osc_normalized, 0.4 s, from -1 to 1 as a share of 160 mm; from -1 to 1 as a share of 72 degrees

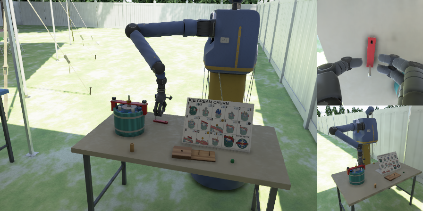R 523 -462 65, -1 -1 -100, 99 -15 -1, 36, tips 0 -30 158, 15 28 160, -15 28 160. Base. Camera 2317 -7 822, -91 -24 -35, -26 97 1

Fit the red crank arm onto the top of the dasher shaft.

[0.000, -0.003, -0.113, 0.000, 0.000, 0.000, 0.53, 0.000, 0.000, 0.000, 0.000, 0.000, 0.000, 0.000, 0.000, 0.000, 0.000, 0.000, 0.000]
